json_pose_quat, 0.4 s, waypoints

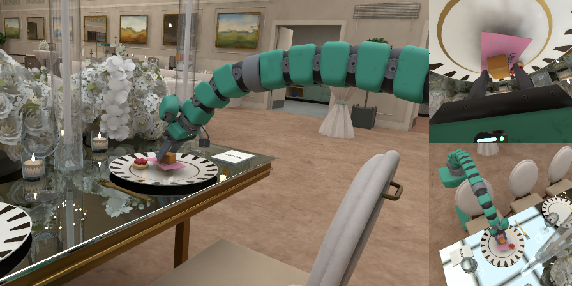R 907 49 56, 57 5 -82, -9 100 0, 53. Camera 241 805 334, 53 -82 -23, -83 -56 7
{"arm": {"position": [0.907, 0.049, 0.056], "rotation": [0.299, -0.045, 0.953, 0.014], "gripper": 0.053}}

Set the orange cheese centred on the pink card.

{"arm": {"position": [0.874, 0.045, 0.095], "rotation": [0.293, -0.041, 0.955, 0.013]}}
